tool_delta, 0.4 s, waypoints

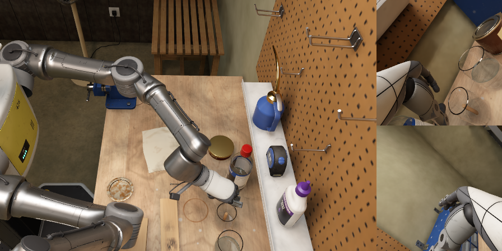R -55 654 29, 99 8 11, 11 -3 -99, 104, tips 9 -10 133, 25 112 135, 7 113 135, -11 113 131. L 178 990 445, 33 93 14, -86 24 45, 14, tips 16 -29 122, 18 -73 123, 7 -47 80, -11 -44 71. Camera 1122, 4 80 60, 100 -5 0

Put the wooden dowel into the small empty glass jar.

R500500500500500500500 L450528454502520499512t498509500i499492500m500500500r500500499
